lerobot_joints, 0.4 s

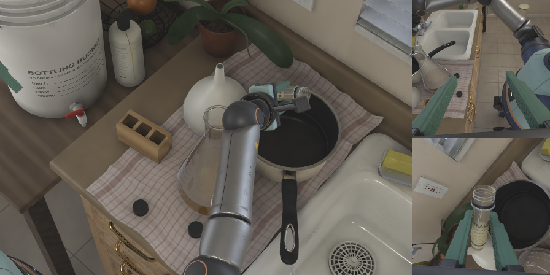R joints 126 24 -122 67 96 -43 -83, 705 -165 283, 79 13 -60, -43 -57 -69, 26. L joints 106 52 -34 106 -43 90 5, 265 123 441, 8 -83 -56, -99 -12 4, 80. Torso joints 337. Camera 9 -544 1339, 41 34 -84, 66 -75 2
{"right_j1.pos": 126.1, "right_j2.pos": 24.5, "right_j3.pos": -121.8, "right_j4.pos": 67.5, "right_j5.pos": 96.5, "right_j6.pos": -43.4, "right_j7.pos": -82.7, "right_grip.pos": 33, "left_j1.pos": 106.2, "left_j2.pos": 51.5, "left_j3.pos": -34.1, "left_j4.pos": 106.2, "left_j5.pos": -43.3, "left_j6.pos": 90.4, "left_j7.pos": 4.8, "left_grip.pos": 100, "t1.pos": 336.5}

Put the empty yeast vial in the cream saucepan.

{"right_j1.pos": 114.5, "right_j2.pos": 15.6, "right_j3.pos": -123.8, "right_j4.pos": 46.6, "right_j5.pos": 95.9, "right_j6.pos": -47.0, "right_j7.pos": -100.7, "right_grip.pos": 0, "left_j1.pos": 106.1, "left_j2.pos": 51.6, "left_j3.pos": -34.0, "left_j4.pos": 106.3, "left_j5.pos": -43.3, "left_j6.pos": 90.3, "left_j7.pos": 4.8, "left_grip.pos": 100, "t1.pos": 337.0}
